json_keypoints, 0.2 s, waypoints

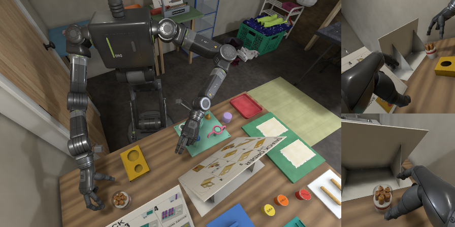R 690 -78 137, 27 46 -85, 96 -22 19, 94, tips 15 -9 124, 23 98 127, 7 103 125, -10 40 66, -22 39 60. L 512 244 150, 41 -38 -83, -82 26 -52, 82, tips 15 3 123, 21 -95 126, 4 -94 125, -10 -38 59, -21 -37 54. Base. Camera 811 208 830, -58 0 -81, 6 100 -4
{"right": {"points": [658.0, -133.1, 238.7, 635.8, -65.4, 126.6, 745.1, -90.1, 148.0], "thumb": [15.1, -8.9, 124.0], "index": [23.2, 97.6, 126.7], "middle": [6.5, 102.8, 125.3], "ring": [-10.2, 40.1, 65.7], "little": [-21.7, 39.4, 59.6]}, "left": {"points": [463.8, 290.2, 250.0, 470.8, 257.2, 124.0, 554.0, 230.8, 176.9], "thumb": [15.4, 2.6, 123.0], "index": [20.7, -94.7, 125.6], "middle": [4.5, -94.2, 125.2], "ring": [-9.6, -37.9, 58.5], "little": [-21.2, -37.5, 54.0]}, "base": [0.0, 0.0, 0.000]}

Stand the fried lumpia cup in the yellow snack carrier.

{"right": {"points": [657.7, -132.9, 237.6, 635.4, -65.2, 125.3, 745.1, -90.1, 147.0], "thumb": [14.6, -9.1, 124.5], "index": [24.4, 102.6, 125.4], "middle": [6.6, 102.6, 125.3], "ring": [-10.2, 40.1, 65.5], "little": [-21.4, 39.5, 59.7]}, "left": {"points": [463.6, 290.2, 250.0, 470.7, 257.2, 124.1, 553.7, 230.9, 176.9], "thumb": [14.8, 2.8, 123.0], "ring": [-9.8, -37.6, 58.0], "little": [-20.7, -37.4, 54.0]}}
